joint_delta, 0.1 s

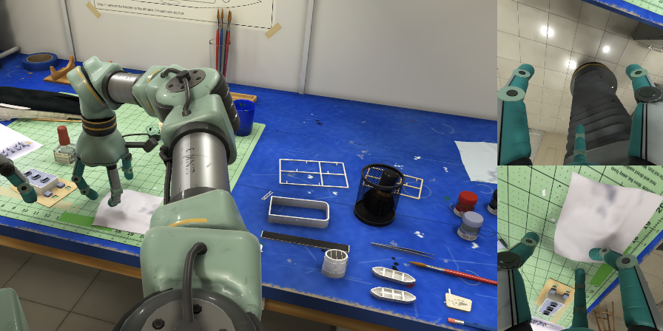R joints 95 30 -111 54 -100 89 47, 650 -293 28, 4 4 -100, -61 79 0, 67, tips 0 -75 147, 21 12 147, -22 12 147. L joints 114 2 -96 86 -99 106 -41, 447 -75 208, 0 0 -100, 0 -100 0, 142, tips 0 82 147, 71 -41 147, -71 -41 147. Torso joints 235. Camera -118 -158 584, 72 -43 -55, -50 -87 4

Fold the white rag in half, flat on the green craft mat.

R512502498503501512493500i500500500m501500500
